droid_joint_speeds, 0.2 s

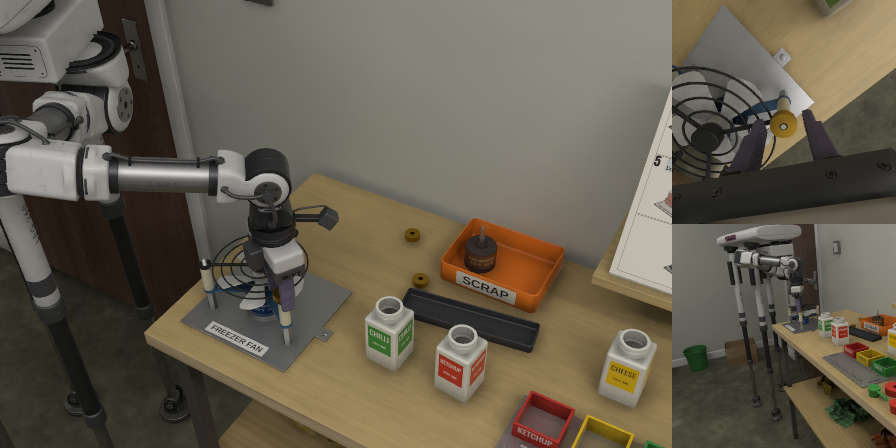R joints 91 110 -94 110 107 -80 161, 618 -274 121, 0 0 -100, 58 -81 0, 43. Torso joints 648. Base. Camera 883 -1124 998, -15 75 -64, 99 16 -5

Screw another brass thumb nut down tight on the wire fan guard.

[0.01, 0.02, 0.06, -0.02, 0.04, -0.06, -0.15, 0.61, 0.001, 0.000, 0.000, 0.00]
